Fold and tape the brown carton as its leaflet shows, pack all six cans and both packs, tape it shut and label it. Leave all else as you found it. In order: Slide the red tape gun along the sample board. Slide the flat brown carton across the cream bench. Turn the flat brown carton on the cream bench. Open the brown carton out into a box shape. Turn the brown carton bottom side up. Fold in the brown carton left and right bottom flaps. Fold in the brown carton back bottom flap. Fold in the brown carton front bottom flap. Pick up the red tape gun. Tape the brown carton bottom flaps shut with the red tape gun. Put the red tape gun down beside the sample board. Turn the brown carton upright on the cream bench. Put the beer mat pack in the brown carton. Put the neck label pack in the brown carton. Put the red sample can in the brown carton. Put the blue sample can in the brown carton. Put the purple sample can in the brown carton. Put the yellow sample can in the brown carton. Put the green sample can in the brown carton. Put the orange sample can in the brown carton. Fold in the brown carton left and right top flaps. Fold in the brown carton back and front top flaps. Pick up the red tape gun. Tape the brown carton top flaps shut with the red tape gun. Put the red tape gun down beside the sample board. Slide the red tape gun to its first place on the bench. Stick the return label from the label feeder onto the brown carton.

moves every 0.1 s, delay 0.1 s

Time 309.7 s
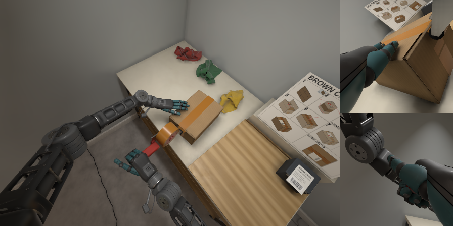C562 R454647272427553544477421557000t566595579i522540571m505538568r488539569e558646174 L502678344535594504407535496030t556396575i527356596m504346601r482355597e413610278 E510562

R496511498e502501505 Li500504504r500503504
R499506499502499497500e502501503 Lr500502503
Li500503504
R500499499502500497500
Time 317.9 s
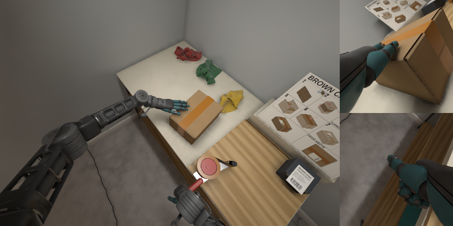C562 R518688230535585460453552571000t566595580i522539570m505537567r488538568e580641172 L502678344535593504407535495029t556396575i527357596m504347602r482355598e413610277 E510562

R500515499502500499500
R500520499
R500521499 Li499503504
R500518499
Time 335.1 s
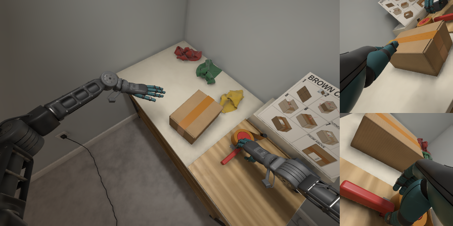C562 R591669284504598517456487589046t515516624i521577626m504577625r488578622e636578186 L465654349524597503404524486028t556396575i526359600m504347602r482356598e385592272 E510562

R507492492509510499500 L486496488499497501500
R507494493509510499500 L488497489500497501500e484490490
R507495493509510499500 L488497490500496501500
R507495492509510500500 L488496490499496502500
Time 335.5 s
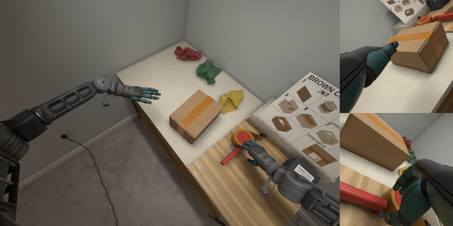C562 R594666281509595529470475592046t515516624i521577626m504577625r488578622e637572184 L459652343522598504405522480028t556396575i526359600m504347602r482356598e378589267 E510562

R507495492509510500500 L488497489499496502500
R510495489512513499500 L485496486499495502500
R515495483517520498500 L477494481499493503500
R518495476521524498500 L471492476499491504500
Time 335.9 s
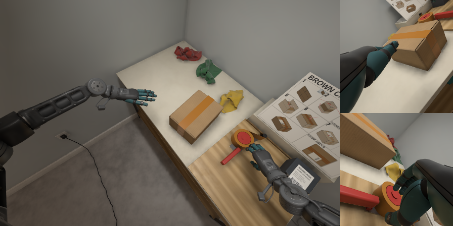C562 R598664278515591540483463591046t515516624i521577626m504577625r488578622e637569183 L454651339519598504405519474028t556396575i526359600m504347602r482356598e371585261 E510562

R520495474523526498500 L470492474499490504500
R522496473523527497500 L470492474498490504500
R524497471523527497500e493536487 L469492473498491504500
R525498467523527497500 L466491472498491504500
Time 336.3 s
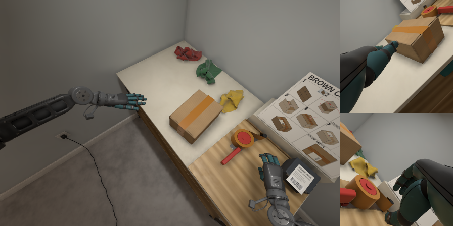C562 R607661268534575557513436576046t515516624i521577626m504577625r488578622e636578180 L442648328512599504409513461028t556396575i526359600m504347602r482356598e361577248 E510562

R528498463522527497500 L464491469498491504500
R529498464520525497500 L464491469498491504500
R527498467517521498500 L467491472499492503500
R521499474512515498500 L475494478499495502500
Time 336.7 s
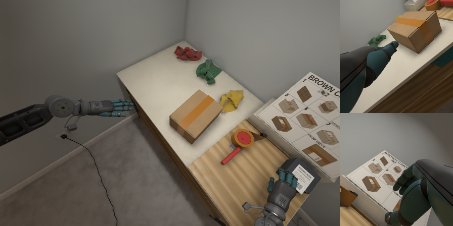C562 R619659255556555561533417545046t515516624i521577626m504577625r488578622e632589175 L427644316506600504414507449028t556396575i526359600m504347602r482356598e354568232 E510562

R512500486506509499500 L488497488
hold
hold
L500500501
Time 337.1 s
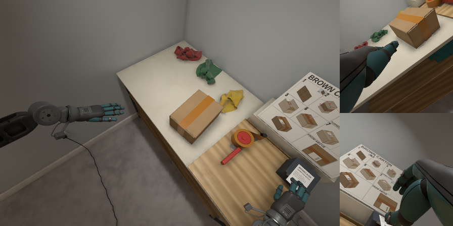C562 R623659250563550559536413534046t515516624i521577626m504577625r488578622e631591173 L423643311505600503416506447028t556396575i526359600m504347602r482356598e353566228 E510562

Ri500501500
Rt500494501i499507501m500490495r500495498
Rt500484502i497517501m500478482r500480489
Rt500478500i495523499m501470464r502463466
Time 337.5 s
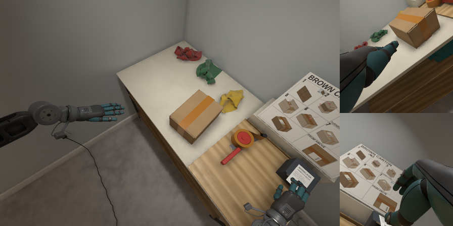C562 R623659250563550559536413534051t515510626i520585627m504566619r488570619e631591173 L422643311505600503416506447028t556396575i526359600m504347602r482356598e354566228 E510562

Rt500478498i495520497m502477460r502470455
Rm502489469r502485459
Rm501497485
Rm500499494
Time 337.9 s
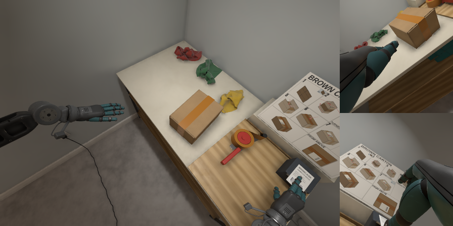C562 R623659250563550559536413535069t515489623i515604624m506544578r490540572e631591173 L422643311505600503416506447028t556396575i526359600m504347602r482356598e354566228 E510562

Rm500500498r500500497
Rr500500498
hold
B500500497
B500500486
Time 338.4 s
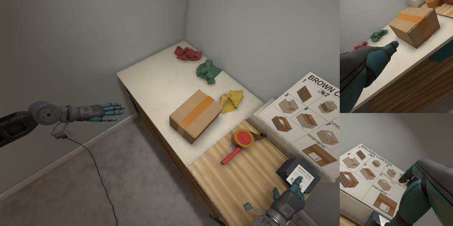C562 R623659250563550559536413535071t515488623i515604624m506543574r490540566e631591173 L422643311505600503416506447028t556396575i526359600m504347602r482356598e354566228 E510562

B500500471
B500500460
B500500463
B500500478
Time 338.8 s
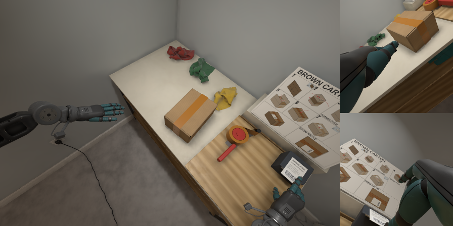C562 R623659250563550559536413535071t515488623i515604624m506543574r490540566e631591172 L423643311505600503416506447028t556396575i526359600m504347602r482356598e354566230 E510562

hold
hold
hold
hold
